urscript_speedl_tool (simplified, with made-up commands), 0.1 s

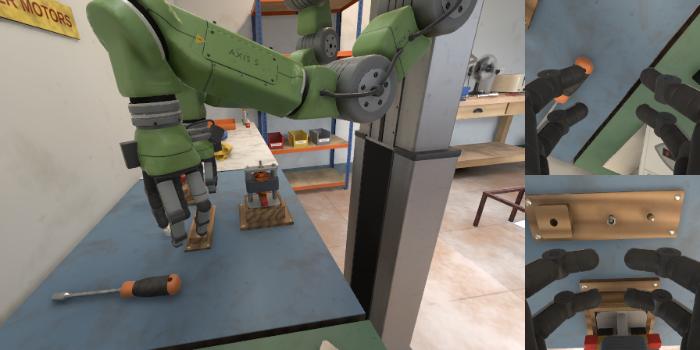R -159 255 552, 2 100 1, -12 -1 99, 18, tips 19 -17 130, 18 17 130, -18 17 130, -18 -17 130. L -135 193 305, 0 100 0, 63 0 -77, 45, tips 18 30 146, 18 -31 147, -18 -30 146, -18 30 147. Base. Camera 1174, -2 37 93, 100 6 0

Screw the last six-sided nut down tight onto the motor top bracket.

right: speedl(in_tool([0.021, -0.001, 0.158, 0.00, 0.00, 0.00]), a=5)
right: rq_move(219)
right: set_thumb([0.000, 0.000, 0.000])
right: set_index([0.000, 0.000, 0.000])
right: set_middle([0.000, 0.000, 0.000])
right: set_ring([0.000, 0.000, 0.000])
left: speedl(in_tool([0.000, 0.000, 0.000, 0.00, 0.00, 0.00]), a=5)
left: rq_move(165)
left: set_thumb([0.000, 0.000, 0.000])
left: set_index([0.000, 0.000, 0.000])
left: set_middle([0.000, 0.000, 0.000])
left: set_ring([0.000, 0.000, 0.000])
set_base([0.000, 0.000, 0.00])
